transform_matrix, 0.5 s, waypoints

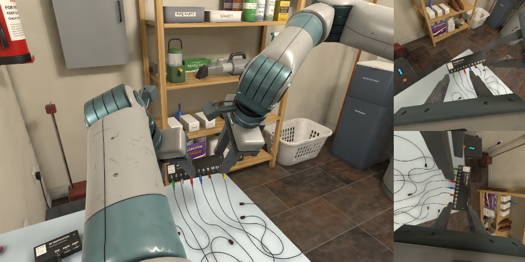R 621 -256 949, 31 -33 -89, 44 -78 45, 44. L 707 -168 948, -6 -61 -79, -95 -20 23, 62. Camera 516 259 1293, 28 -85 -45, -95 -32 2
right matrix: 0.840 0.442 0.314 0.621 0.534 -0.777 -0.334 -0.256 0.097 0.448 -0.889 0.949; gripper: 0.044
left matrix: 0.295 -0.953 -0.063 0.707 -0.768 -0.197 -0.609 -0.168 0.568 0.228 -0.791 0.948; gripper: 0.062

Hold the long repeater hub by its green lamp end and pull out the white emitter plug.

right matrix: 0.897 0.377 0.229 0.621 0.441 -0.797 -0.413 -0.248 0.027 0.472 -0.881 0.954; gripper: 0.034
left matrix: 0.374 -0.922 -0.100 0.710 -0.802 -0.267 -0.533 -0.165 0.465 0.279 -0.840 0.943
